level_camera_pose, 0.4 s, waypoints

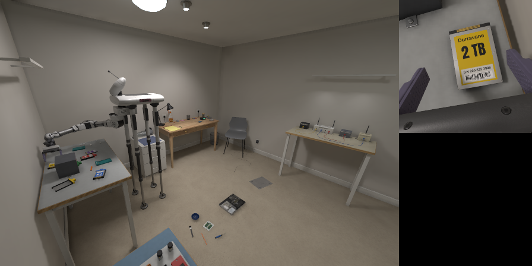R -1363 722 1260, 40 77 -49, -77 -1 -64, 102. Base. Camera 784, 1 33 94, 100 -2 0
R159681565540577451423499436102 B500500500

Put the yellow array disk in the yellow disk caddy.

R163690559539577451422499437102
